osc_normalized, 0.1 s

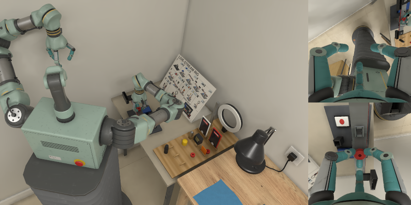R 508 -189 154, 0 0 -100, -2 100 0, 24, tips 0 -20 146, 18 10 146, -17 10 146. L 364 171 571, -1 0 -100, 69 -72 -1, 59, tips 0 38 139, 32 -19 139, -32 -19 139. Base. Camera -520 -392 1340, 68 7 -73, 17 -98 6

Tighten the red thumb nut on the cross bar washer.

[0.000, 0.000, 0.000, 0.000, 0.000, 0.000, 0.87, 0.000, 0.000, 0.000, 0.000, 0.000, 0.000, 0.000, 0.000, 0.000, 0.000, 0.000, 0.000, 0.000, 0.000, 0.000, 0.17, 0.000, 0.000, 0.000, 0.000, 0.000, 0.000, 0.000, 0.000, 0.000, 0.000, 0.000, 0.000]
